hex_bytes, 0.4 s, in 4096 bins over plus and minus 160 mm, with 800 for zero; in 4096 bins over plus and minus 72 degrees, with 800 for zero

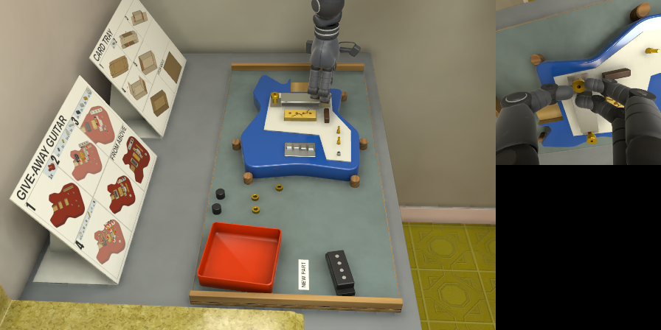R 167 828 1194, 1 100 -1, -34 0 -94, 8, tips 0 -19 158, 15 18 161, -15 6 158. Base. Camera 911, -3 67 74, 100 5 0

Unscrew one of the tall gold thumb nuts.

82683E7FC804808354FFF800800800800800800800800800800800800
